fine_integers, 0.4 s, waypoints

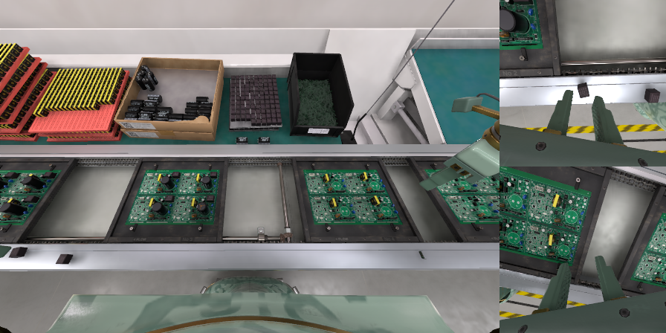R 385 -403 173, 1 0 -100, 47 -88 0, 34. L 254 524 119, 0 -1 -100, -25 -97 0, 27. Base. Head 0 57. Camera 213 0 494, 54 0 -84, 0 -100 0
38490,-40345,17345,30460,7673,96,3429,25416,52423,11900,31105,-3999,54,2728,0,0,0,16,9990

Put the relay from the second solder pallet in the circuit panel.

38492,-40339,17336,30458,7671,94,3429,25289,52440,9353,31198,3329,54,2728,3,-1,5,20,9989
